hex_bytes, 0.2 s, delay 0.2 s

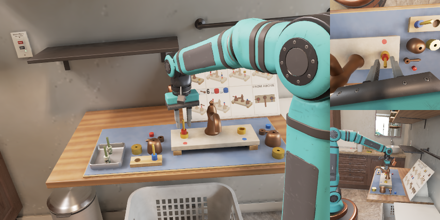R 25 499 901, 0 100 0, -98 0 -17, 30. Camera 1364, -4 44 90, 100 9 0

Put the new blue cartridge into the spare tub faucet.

84887A6E88058017C8B98
